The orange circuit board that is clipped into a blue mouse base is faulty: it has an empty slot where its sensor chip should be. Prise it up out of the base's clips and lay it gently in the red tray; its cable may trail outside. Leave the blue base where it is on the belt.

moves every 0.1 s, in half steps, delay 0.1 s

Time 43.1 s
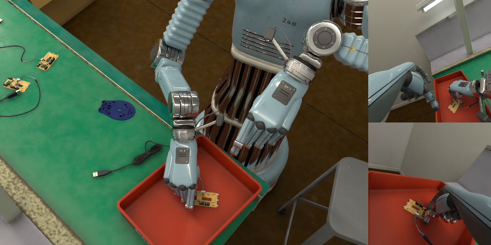C556 R515735351517598499490500401008t518565627i516611627m507567577r490565558l478563552e495717457 L539672359485598509552500585038t516454628i516367628m506431582r491437572l480440563e640634367

hold
hold
hold
hold
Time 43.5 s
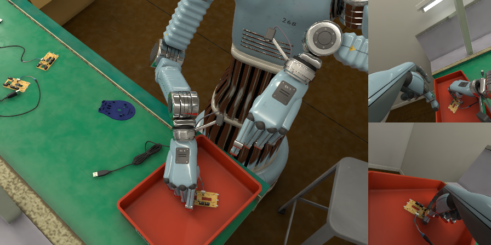C556 R515735351517598499490501401008t518565627i516611627m507567577r490565558l478563552e495717457 L539672359485598509552500585038t516454628i516367628m506431582r491437572l480440563e640634367

hold
Rt499502500i500497500
Rt500501500i500499500m500500499
Rt500499500i500501500m500499500
Rt500497500i500504500m500500499
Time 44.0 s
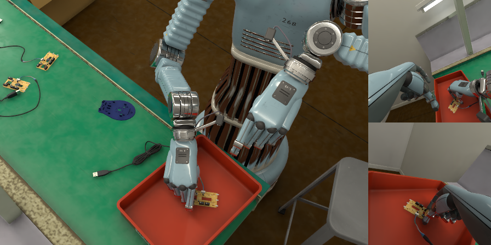C556 R515735351517598499490501401009t518565627i516612627m507567577r490565558l478563552e495717457 L539672359485598509552500585038t516454628i516367628m506431582r491437572l480440563e640634367

Rt499493501i500507500m501500500r500500501l500500501
Rt499489501i501511500m500501502r500500502l501499505
Rt498493500i500510500r500497506l500500504
Ri500508500m500502502r500499505l501499507
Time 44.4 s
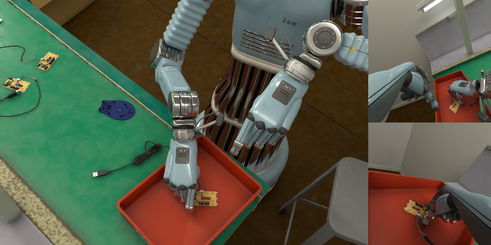C556 R515735351517598499490500401020t518557628i516621627m506567579r490565560l478562555e495717457 L539672359485598509552500585038t516454628i516367628m506431582r491437572l480440563e640634367

R500494500t498499500r500497506l501500504
R500476500t498498500m501501501r500498505
R500452500i500498501m501501501r500499504l501500502
R500428500t499499500i500496501
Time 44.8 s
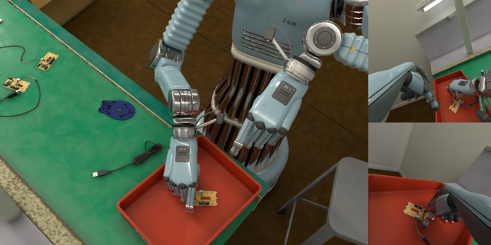C556 R515732351518598499490501401024t517556628i516627627m507568581r491561568l479562560e494717457 L539672359485598509552500585038t516454628i516367628m506431582r491437572l480440563e640635367

R500414500i500496500r500501502
R500414500r500501502l501500501
R500420500l501500501
R500434500r500501501
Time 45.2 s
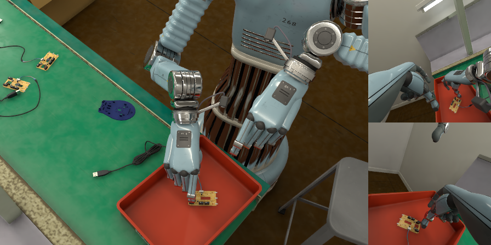C556 R514714350517598498490500401022t518556628i516622627m507568581r491562571l479561562e491712449 L539672359485598509552500585038t516454628i516367628m506431582r491437572l480440563e640634367

R502454501l501499501
R500476500
hold
hold
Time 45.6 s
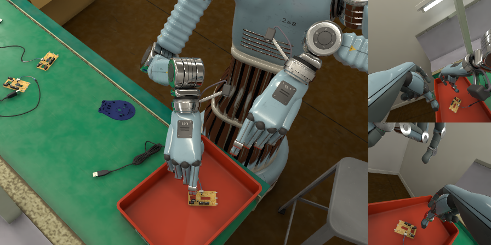C556 R515705350517598499490500401022t518556628i516622627m507568581r491562571l480561563e490708443 L539672359485598509552500585038t516454628i516367628m506431582r491437572l480440563e640635367

hold
hold
hold
hold
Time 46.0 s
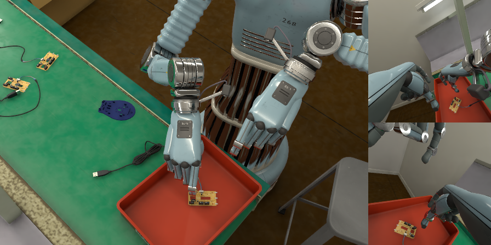C556 R514705350517598499490500401022t518556628i516622627m507568581r491562571l480560563e490708443 L539672359485598509553500585038t516454628i516367628m506431582r491437572l480440563e640635367

hold
hold
hold
hold
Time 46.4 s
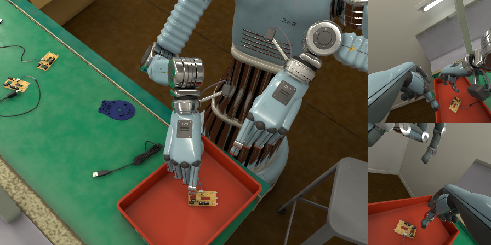C556 R514705350517598499490500401022t518556628i516622627m507568581r491562571l480560563e490708443 L539672359485598509553500585038t516454628i516367628m506431582r491437572l480440563e640634367

done
